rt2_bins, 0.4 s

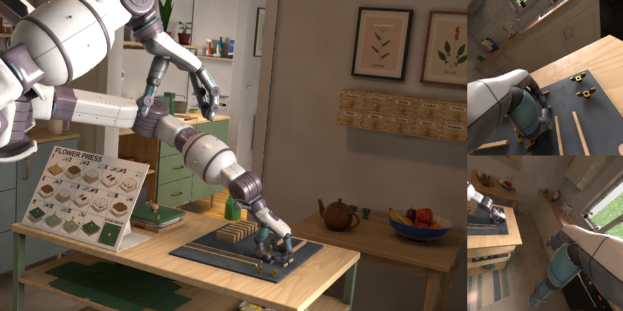R 392 -514 532, 1 -1 -100, 100 0 1, 119, tips 21 -14 152, 30 130 154, 6 130 155. L 846 -105 13, 0 0 -100, -84 55 0, 1, tips 24 -41 133, 28 -71 135, 9 -55 87. Base. Camera 69 -1783 687, 34 92 -18, 94 -33 8

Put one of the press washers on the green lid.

0 128 128 128 128 128 128 0 128 128 128 128 128 128 128 128 128 128 128 134 128 128 128 255 128 128 128 128 128 128 128 128 125 128 128 128
